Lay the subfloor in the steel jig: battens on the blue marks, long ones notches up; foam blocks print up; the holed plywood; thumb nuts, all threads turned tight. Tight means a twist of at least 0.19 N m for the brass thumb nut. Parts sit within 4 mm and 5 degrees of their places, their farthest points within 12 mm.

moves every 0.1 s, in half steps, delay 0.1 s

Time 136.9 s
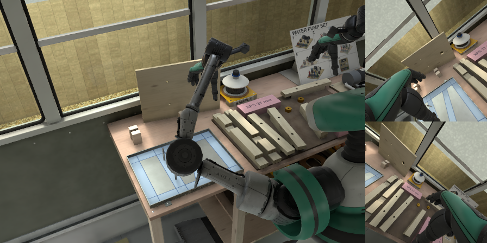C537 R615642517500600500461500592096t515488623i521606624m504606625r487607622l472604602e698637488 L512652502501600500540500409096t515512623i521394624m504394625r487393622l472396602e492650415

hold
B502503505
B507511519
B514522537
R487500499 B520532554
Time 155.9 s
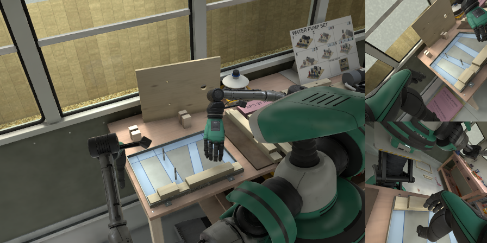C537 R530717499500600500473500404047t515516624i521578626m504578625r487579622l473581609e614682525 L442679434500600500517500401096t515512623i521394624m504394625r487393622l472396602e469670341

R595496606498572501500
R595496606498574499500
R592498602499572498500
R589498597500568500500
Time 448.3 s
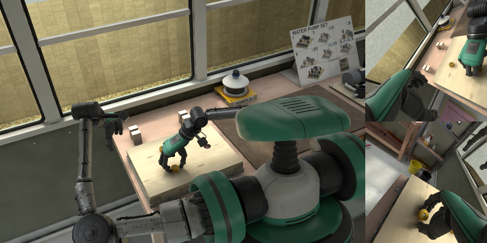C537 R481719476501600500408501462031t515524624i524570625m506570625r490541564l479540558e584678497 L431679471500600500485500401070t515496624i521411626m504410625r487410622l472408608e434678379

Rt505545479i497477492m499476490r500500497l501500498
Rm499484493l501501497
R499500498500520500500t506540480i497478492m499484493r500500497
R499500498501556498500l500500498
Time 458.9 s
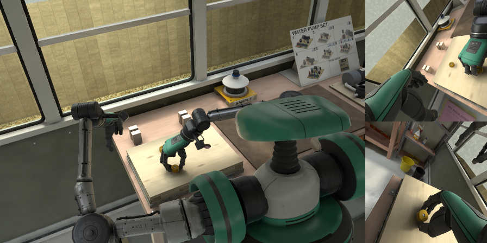C537 R481719476500600500401500489024t515526625i524567626m506564625r490541566l479539559e587672498 L431678471500600500485500401070t515496624i521411626m504410625r487410622l472408608e434678379

Rt503531487i498483494m500486493r500500497l500500497
R498504501500506500500t504538482i497479493m499483491l501500497
R499504498499538498500m499485493r500500497
R499504498501566498500t504538483i496478493m499484493r500500497l501501498
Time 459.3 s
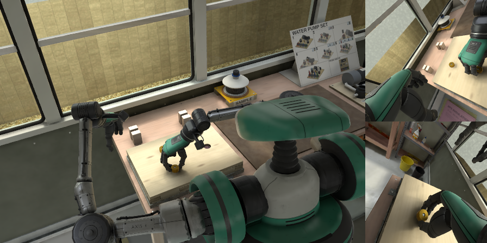C537 R481719476500600499400500498019t514529624i524565625m505560624r490541563l479539556e586671498 L431679471500600500485500401070t515496624i521411626m504410625r487410622l472408608e434678379

R498504499502556499500t505534485i496480493m500487494l500501498
R498504501501528502500t509532487i497482494m500488495r500500497l500500498
Rt512525491i498488496m500491496r500500497l500500498
Rt512518495i498492498m500495498l500501498
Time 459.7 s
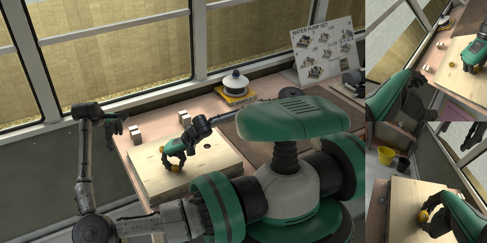C537 R481719476499600500403499523018t508529624i525563625m506561624r490540559l479540554e585668497 L431678470500600500485500401070t515496624i521411626m504410625r487410622l472408608e434678379

Rt513517495r500501497l500501498
R499504502501510498500t513518495l500501498
R501504502499524498500t513520494i497490497m500494498
R500504500499528498500t513524492i497488496m500492497r499501499l500501499
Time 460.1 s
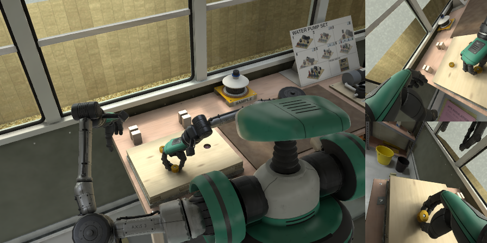C537 R481719476500600500404500529019t510528624i525563625m506561624r491541557l478541551e584667497 L431679471500600500485500401070t515496624i521411626m504410625r487410622l472408608e434678379

R500504500500518500500t514526491i497487495m500491496
Rt516527491m500490496r499502499
Rt517527490i497486495
Rt518528490
Rt514521494i497489497m499492497
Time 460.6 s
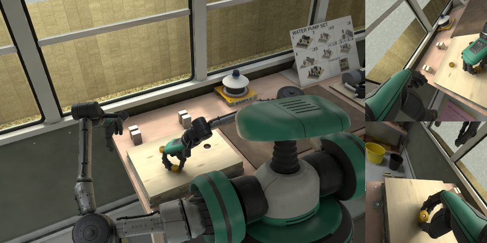C537 R481719476499600500407499536019t508528624i525563625m506561624r490543556l478542551e584666496 L431679471500600500485500401070t515496624i521411626m504410625r487410622l472408608e434678379

Rt505507499i499496499m499497499
Rt500499500i500501500m500501500r500499500
Rt500499500i500502500
Rt501498500i500502500m501502500
Rt501498500i500503500m500502500
Rt503494500i500507500m500507500r500500501l500499501
Rt506493500i499509500m500508500r500500504l500500503
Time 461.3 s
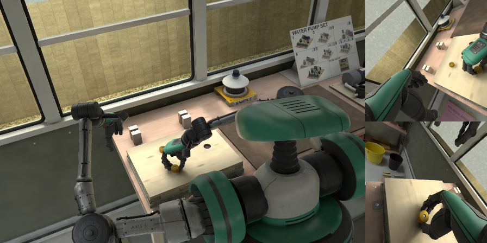C537 R481719476499600500407500536025t507526623i525566625m507565625r490542556l478542551e584666496 L431679471500600500485500401070t515496624i521411626m504410625r487410622l472408608e434678379

Rt509493501i499509500r500499504l500499504
Rt509495502i498507501m500503501r500498507l501498506
R500502500t508493502i498508501m500504501r500499505
R499494502t507492501i499505500m499505500r500499505l500499502
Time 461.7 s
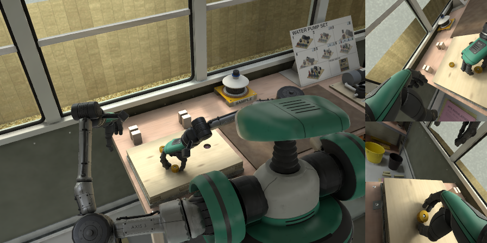C537 R481719476500600500407500536039t515520624i523576626m507572625r490540563l478540557e584666496 L431679471500600500485500401070t515496624i521411626m504410625r487410622l472408608e434678379

R497486505499496498500t505492500i500503500r500500502l500500502
R492474517500486500500t500497500i501499500m500502500r500500502
R488470531500474500500t496502500i501498500e507498502
R480476552501456502500t496504500e501510502
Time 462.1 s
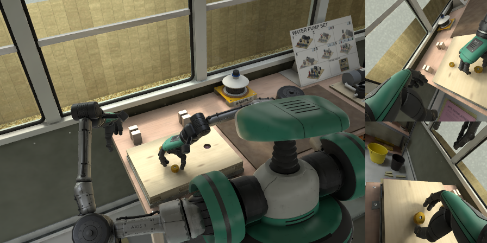C537 R479715479500600500404500528048t518514625i524578625m506576625r490540566l478540559e584666496 L431679471500600500485500401070t515496624i521411626m504410625r487410622l472408608e434678379

R471484567501442502500i500498500l501499501
R464492577501434502500t499502500i500499500
R463496580500432500500t499501500
R467502572502436499500e432520468
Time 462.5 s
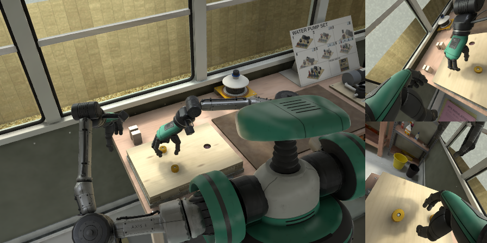C537 R473713493501600499401501485044t515517625i524576625m507576625r490540566l479539560e578673494 L431679471500600500485500401070t515496624i521411626m504410625r487410622l472408608e434678379

R472508562502446501500e428500458
R482514545503462503500e441494463
R489522528501476504500e459502472
R498524513
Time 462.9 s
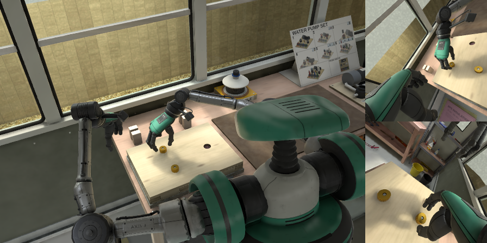C537 R468716502500600499410500457044t515517625i524576625m507576625r490540566l479539560e566673487 L431679471500600500485500401070t515496624i521411626m504410625r487410622l472408608e434677379

R500520508502496499500t500503500i500497500m500497500
R499508504502500499500t500509500i500492500m500492500
R500504500t500512500i500488500m500488500
Rt500512500i500488500m500488500
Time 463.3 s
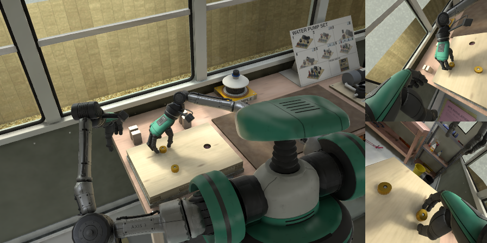C537 R468719503500600500410500456030t515524625i524569625m507569625r490540566l479539560e565674486 L431679471500600500485500401070t515496624i521411626m504410625r487410622l472408608e434678379

Rt500505498i500497499m500497499l500500499
Rt502519494i499492497m499494497r500500498l500501498
Rt504534486i497484494m499487493r500500497l501500497
R500498500t505540480i497479492m499483491r500500497l501500497
